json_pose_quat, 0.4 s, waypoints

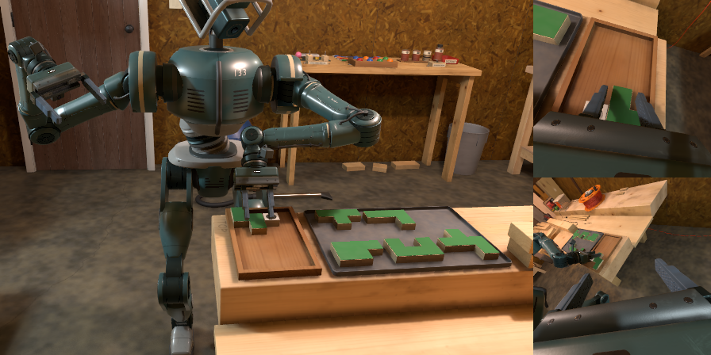R 343 -338 299, 56 65 -51, 65 -73 -21, 110. L 435 82 52, 71 1 -71, 1 -100 0, 50. Base. Camera 1476 -99 602, -90 17 -39, 16 99 5
{"right": {"position": [0.343, -0.338, 0.299], "rotation": [0.259, -0.830, -0.261, -0.420], "gripper": 0.110}, "left": {"position": [0.435, 0.082, 0.052], "rotation": [0.000, -0.924, -0.007, -0.383], "gripper": 0.050}, "base": [0.000, 0.000, 0.000]}

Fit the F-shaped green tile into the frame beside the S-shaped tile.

{"left": {"position": [0.450, 0.132, 0.086], "rotation": [0.044, -0.916, -0.105, -0.385]}}
